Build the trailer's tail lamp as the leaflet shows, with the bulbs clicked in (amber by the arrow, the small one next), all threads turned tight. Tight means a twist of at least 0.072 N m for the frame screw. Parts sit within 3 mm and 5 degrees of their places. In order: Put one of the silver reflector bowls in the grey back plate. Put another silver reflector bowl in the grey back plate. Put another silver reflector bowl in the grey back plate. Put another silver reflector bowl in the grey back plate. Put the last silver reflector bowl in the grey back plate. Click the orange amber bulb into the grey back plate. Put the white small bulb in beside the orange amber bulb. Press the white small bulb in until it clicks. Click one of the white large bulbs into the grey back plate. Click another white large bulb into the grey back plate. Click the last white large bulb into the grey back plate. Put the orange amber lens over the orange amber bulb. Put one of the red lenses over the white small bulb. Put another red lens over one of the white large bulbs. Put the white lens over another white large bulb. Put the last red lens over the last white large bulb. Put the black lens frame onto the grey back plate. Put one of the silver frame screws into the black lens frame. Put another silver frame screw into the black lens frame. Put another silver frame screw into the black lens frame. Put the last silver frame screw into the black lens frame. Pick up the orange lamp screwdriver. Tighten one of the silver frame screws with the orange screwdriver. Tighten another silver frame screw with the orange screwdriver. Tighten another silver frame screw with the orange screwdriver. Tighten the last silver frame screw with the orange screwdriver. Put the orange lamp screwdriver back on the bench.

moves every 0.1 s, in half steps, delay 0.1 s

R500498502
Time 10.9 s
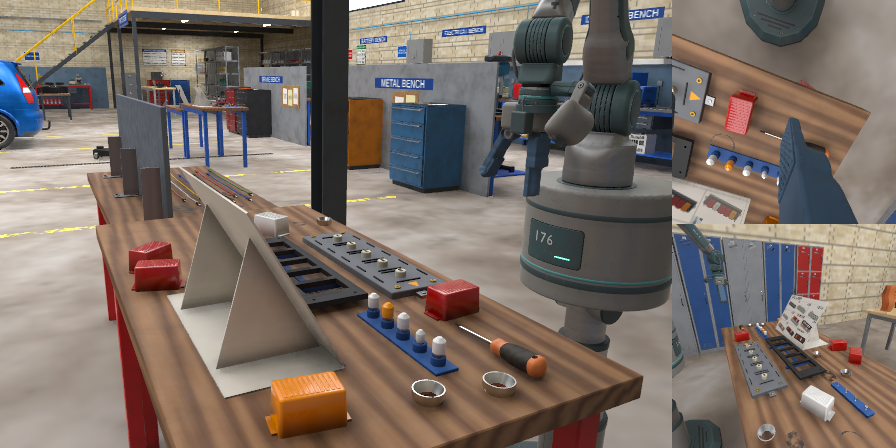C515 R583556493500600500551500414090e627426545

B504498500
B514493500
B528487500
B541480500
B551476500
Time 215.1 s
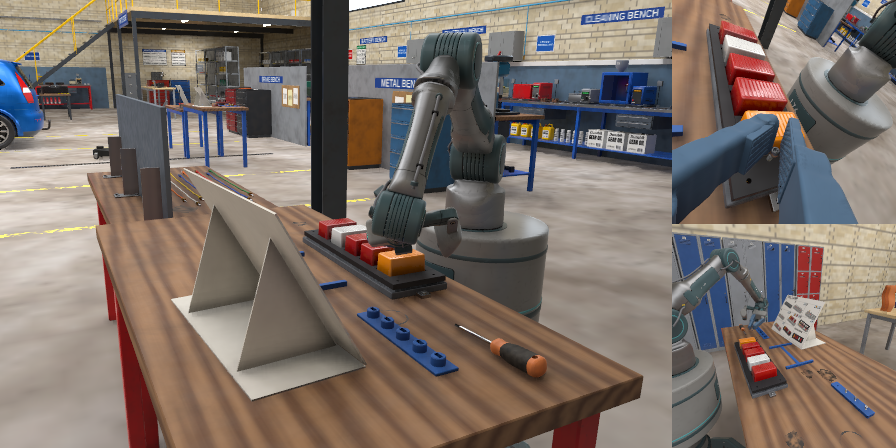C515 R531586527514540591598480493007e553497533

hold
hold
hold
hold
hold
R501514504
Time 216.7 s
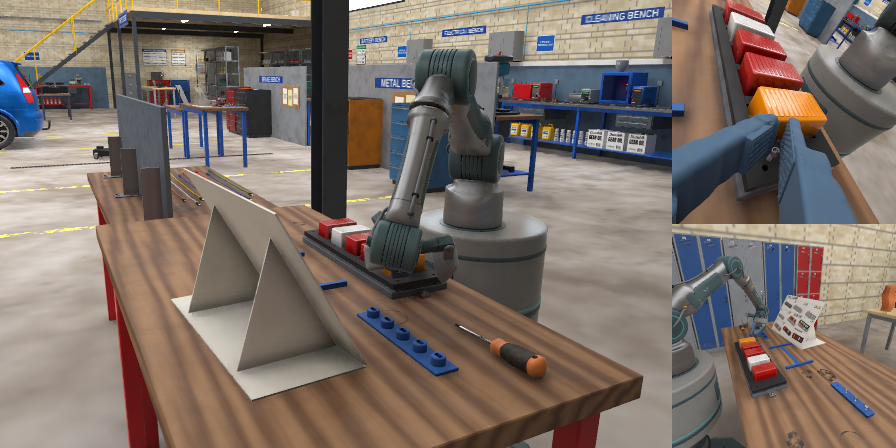C515 R530598528514540591598480494007e551505529

R502498500
R501500496
R501502494
R499504496
R500506500
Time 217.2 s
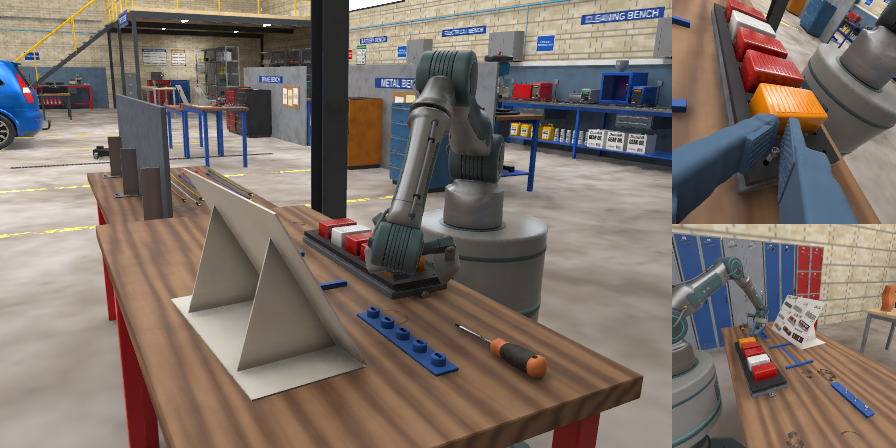C515 R530599526514540591598480494007e551506528

R503506504
R503504506
R503504506
R501504504
R500504502
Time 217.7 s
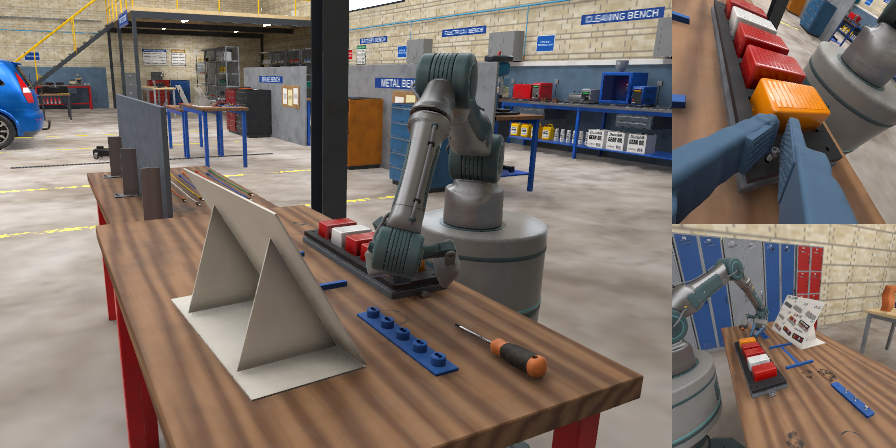C515 R531601527514540591598480494007e551507528

R500504502
hold
hold
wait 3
R499498504
hold
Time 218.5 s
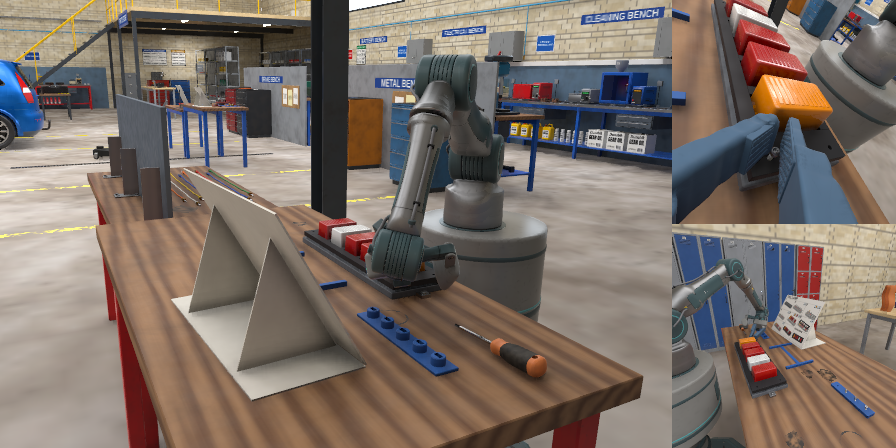C515 R531602527514540591598480494007e551508527

hold
hold
R501498504500500500510
hold
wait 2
R502488502
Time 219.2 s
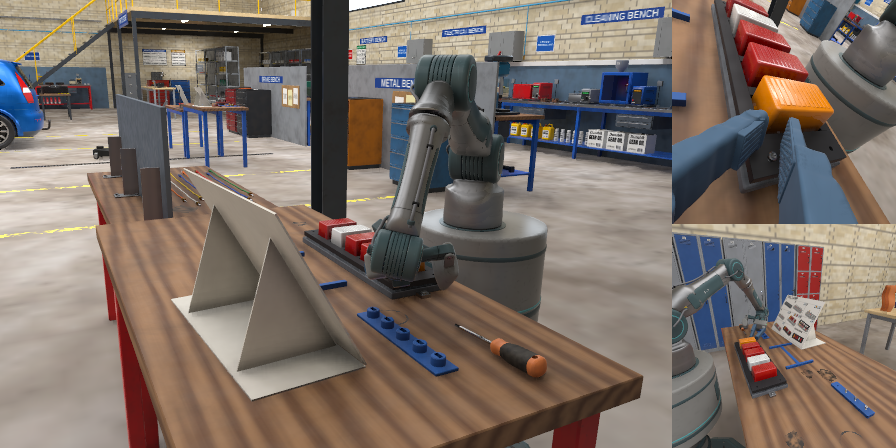C515 R531602527514540591598480494018e551508528

R504464501
R498440509
R479422527498502502500
R453424550
R427448575500502502500
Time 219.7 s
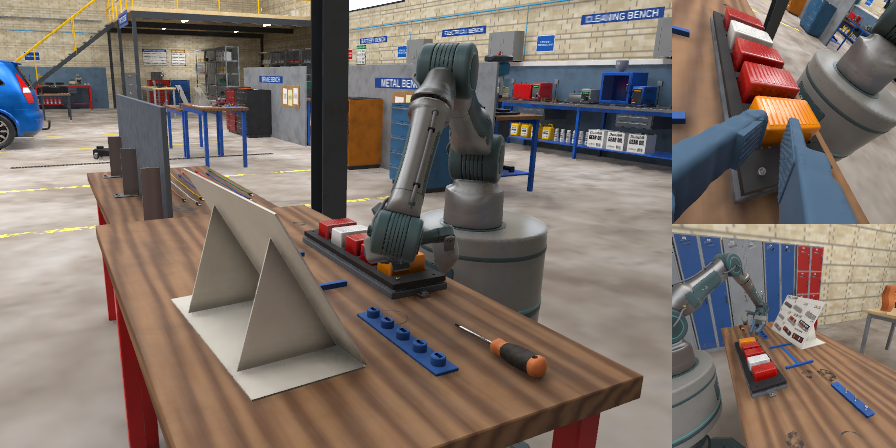C515 R528590530514540590598481494017e550498535

R410474591502502502500
R403490598
R403494598501502504500
R403498600
R401498601501500504500
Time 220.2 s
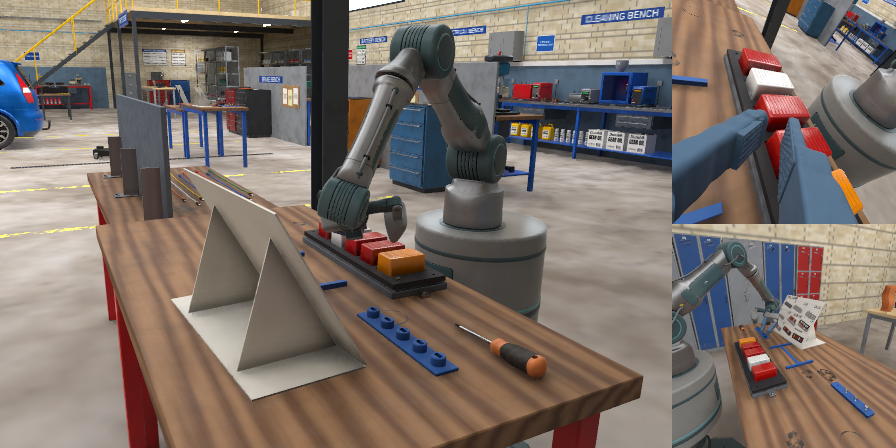C515 R508585550515540590598482491018e540493545

R401498601501500504500
R401498601501500504500
R401498601501500504500
R401500601501500504500
R401498599501500504500
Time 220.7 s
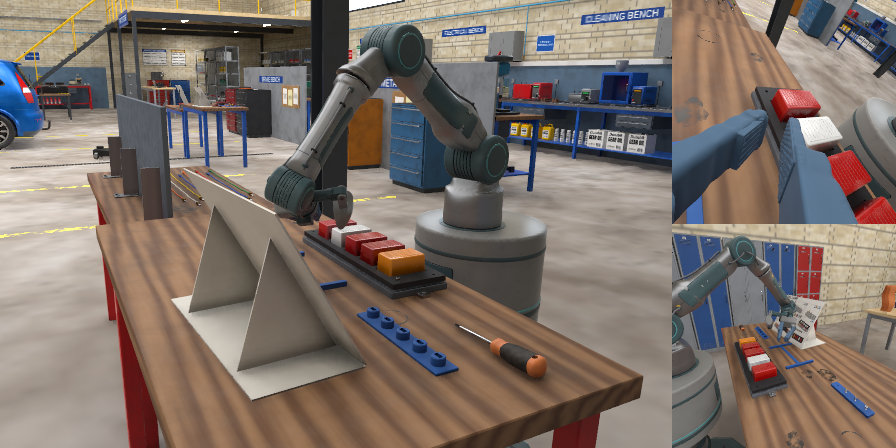C515 R483585575516541590598485489018e526493559

R401498599501500504500
R403498598501500504500
R403500600501500506500
R403498600501500506500
R403500598501500504500
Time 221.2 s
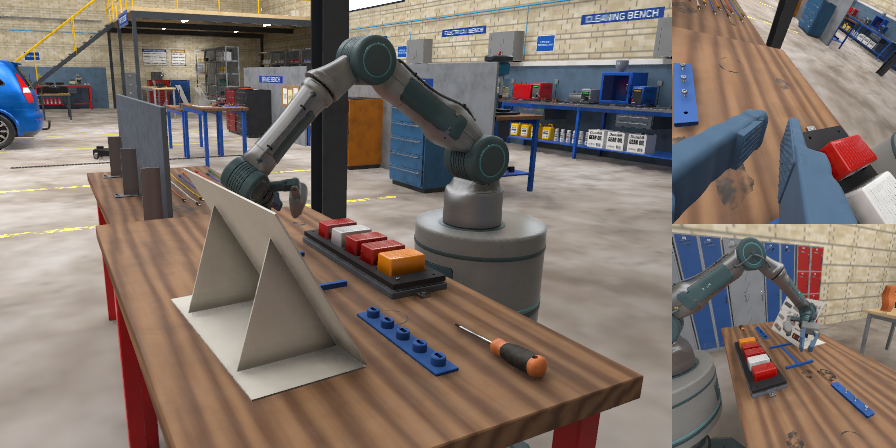C515 R456585602517541590598488487018e511499575

R401502599501500504500
R402508596503500504500
R408516593503500504500
R421528578
R447548553501498504500
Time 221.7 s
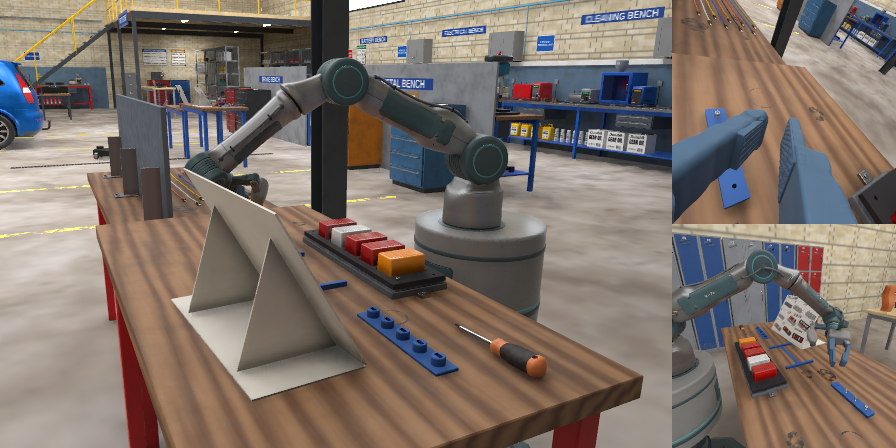C515 R434587624518541589598490485018e501510586

R474560525
R493556507
R500538500
R502518500
hold
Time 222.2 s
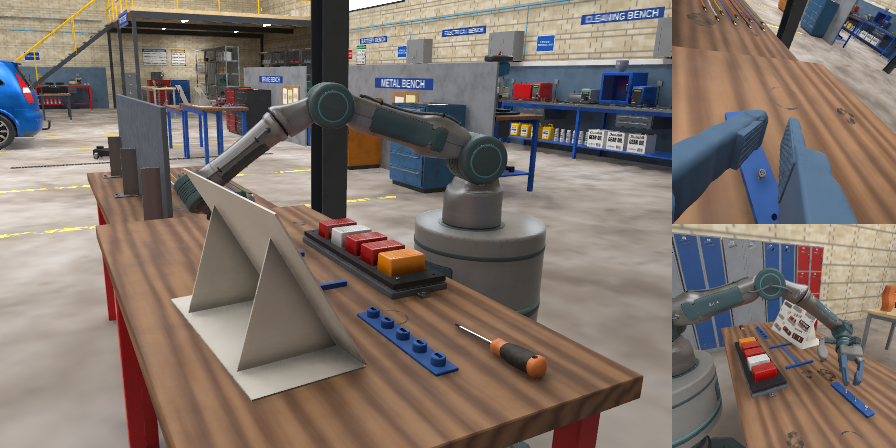C515 R426599632518541590598491485018e495522589

hold
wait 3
R503498495
R505496495
hold
R504496499
